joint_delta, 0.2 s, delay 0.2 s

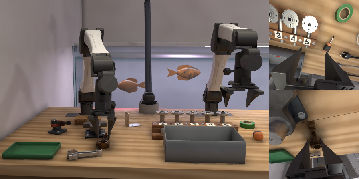R joints 15 29 88 48 96 18, 462 -194 31, 28 -3 -96, 7 100 -1, 36. L joints 0 25 72 83 89 -2, 399 297 128, 0 -1 -100, 4 100 -1, 75. Camera 1541 -118 387, -98 3 -17, 3 100 0

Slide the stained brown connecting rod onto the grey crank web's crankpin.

R501511520468500500500
